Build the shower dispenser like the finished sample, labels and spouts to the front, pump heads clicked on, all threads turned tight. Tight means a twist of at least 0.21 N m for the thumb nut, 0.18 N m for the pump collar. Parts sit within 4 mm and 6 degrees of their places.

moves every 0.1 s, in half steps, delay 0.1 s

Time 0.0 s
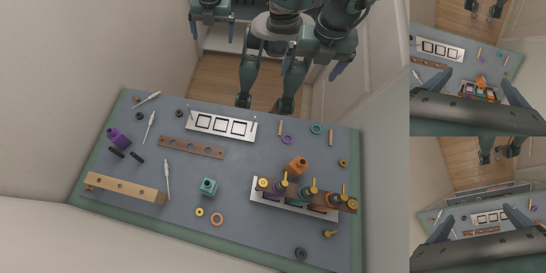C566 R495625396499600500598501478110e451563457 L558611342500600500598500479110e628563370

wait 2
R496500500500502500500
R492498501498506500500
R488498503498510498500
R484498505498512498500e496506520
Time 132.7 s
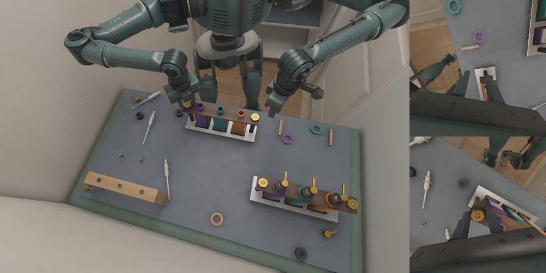C566 R470660354501600499597500526036e398606376 L547652340501600499440500420036e610593378

R500500500500616500500
R500500500500618500500
R500502500502616500500
R500502500500616500500
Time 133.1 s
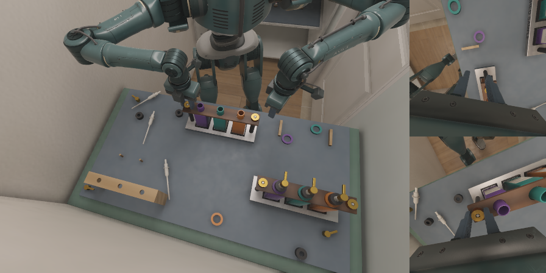C566 R470660354500600499581499441027e398605376 L547652340501600499440500420036e610593378

R500502500500618500500e498494502
R500502500500616500492
R500502500500618500500
R500502500500618500500
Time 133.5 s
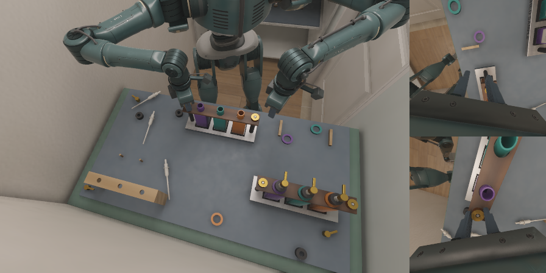C566 R470661354500600499506499400027e398605376 L547652340501600499440500420036e610593378

R500502500500618500500
R500502500500618500500e500496500
R500502502500618500500
R500502502500618500500
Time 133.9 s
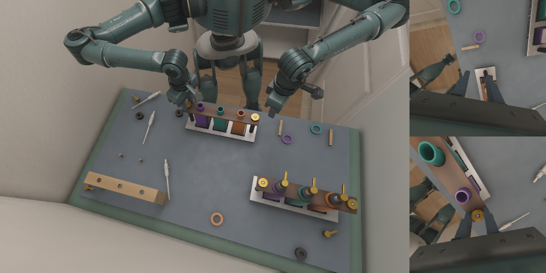C566 R470661354500600500425500433027e398604376 L547652340501600499440500420036e610593378

R500502502500618500500
R500502502500616500500e502494500
R500502502500618500500
R500502502500616500500
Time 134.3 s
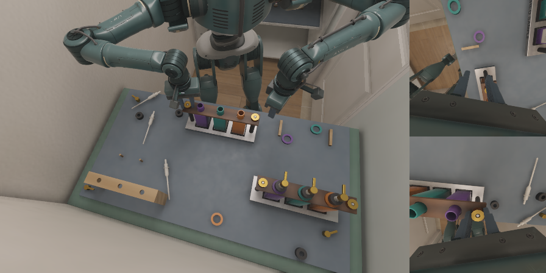C566 R470661353500600500401500516027e398604376 L547652340501600499440500420036e610593378

R500502502500612500500
R502502502500592500500
R502502502500564500500
R502502502500534500500
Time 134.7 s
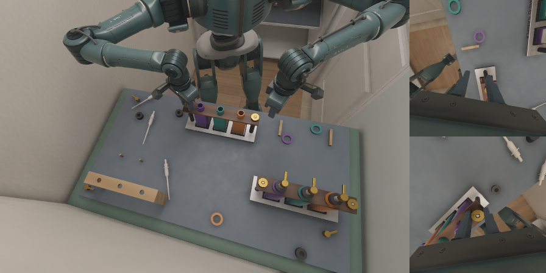C566 R469661354500600500440500580027e398604376 L547652340501600499440500420036e610593378

hold
hold
R502502500500496498510
R502502500500484498508e500492502
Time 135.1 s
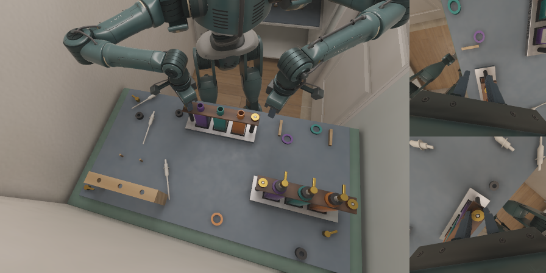C566 R469661354500600500448500585027e398604376 L547652340501600499440500420036e610593378

R500500500500444500500
R500498500500404500500
R500500500500386500500
R500500500498382500500
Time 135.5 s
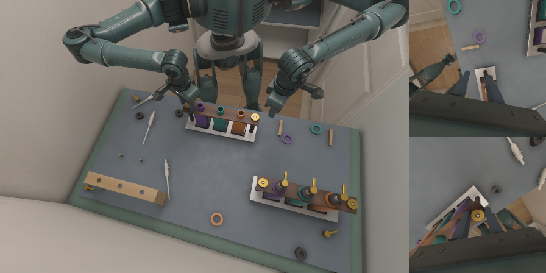C566 R470661354500600500412500548035e398604376 L547652340501600499440500420036e610593378

R500500500498384500500e498498502
R500500500500382500500
R500500500500382500500
R500500500500384500500
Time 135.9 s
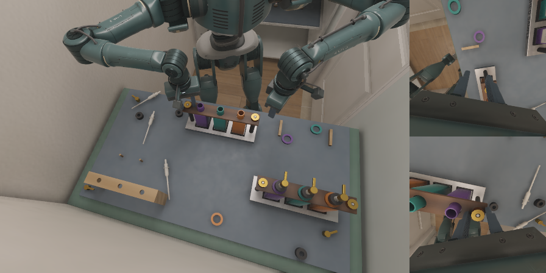C566 R470661354500600500408500462035e398605376 L547652340501600499440500420036e610593378

R500500500500384500500e500498500
R500500500500384500500
R500500500500384500500
R500500500500384500500
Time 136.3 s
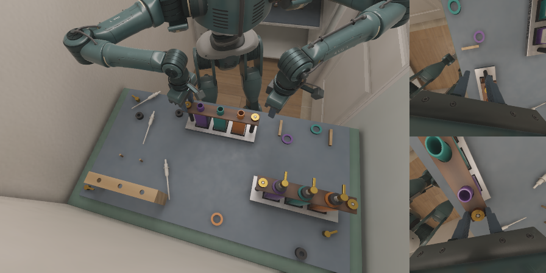C566 R470661354500600500471500404035e398605376 L547652340501600499440500420036e610593378

R500500500500384500500e498494502
R500500500500394500500
R500500500500438500500
R500500500500492500486
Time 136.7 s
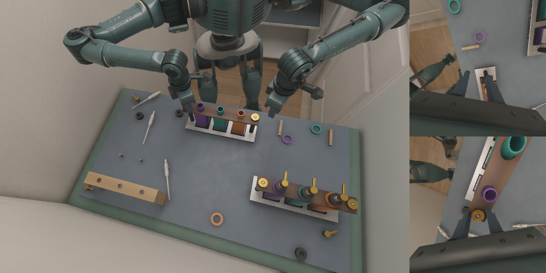C566 R470661354500600499549499413035e398605376 L547652340501600499440500420036e610593378

R500500500500552500500
R500500500500596500488
R500500500500614500500
R500500500500618500500e500494500
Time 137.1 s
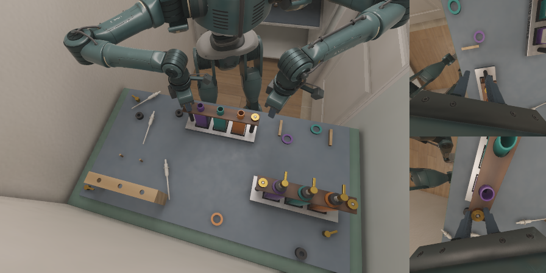C566 R470661354500600499505499400027e398605376 L547652340501600499440500420036e610593378

R500500500500618500500
R500500500500618500500
R500500502500616500500
R500500502500614500500
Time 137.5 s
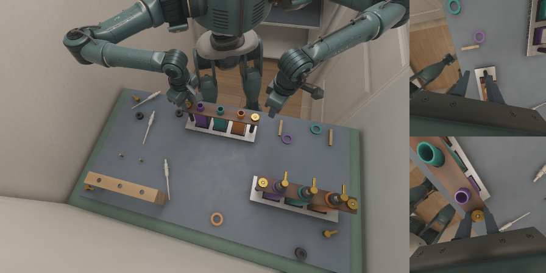C566 R470661353500600499425500434027e398605376 L547652340501600499440500420036e610593378

R500500502500602500500e498494502
R500500502500586500500
R500500502500566500500
R500500502500544500500
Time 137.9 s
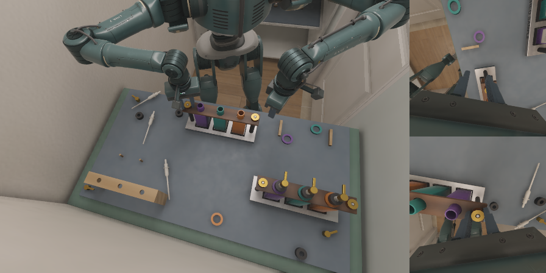C566 R470661353500600500400500500027e398604376 L547652340501600499440500420036e610593378

R500500502500524500500
hold
hold
R500500502500502500500
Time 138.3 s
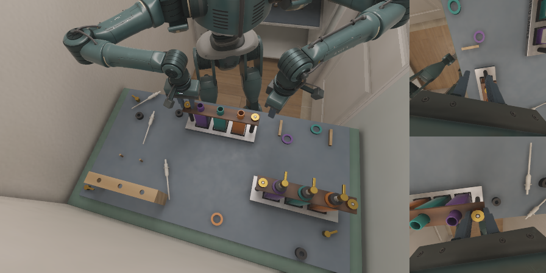C566 R470661353500600500401500516027e398604376 L547652340501600499440500420036e610593378

R500500502500510500500
R500500502500534500500
R502500502500552500500
R502500502500536500500
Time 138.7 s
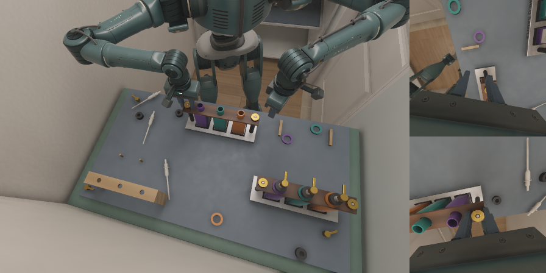C566 R469661353500600500406500534027e398604376 L547652340501600499440500420036e610593378

R502500502500512500500
hold
hold
R502500502500502500500
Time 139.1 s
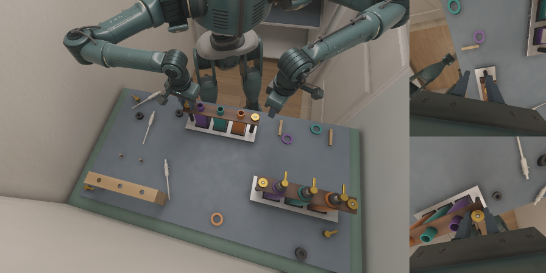C566 R469661353500600500410500544027e398604376 L547652340501600499440500420036e610593378

R502500502500510500500
R502500502500532500500
R502500502500552500500e500494500
R502500502500538500500
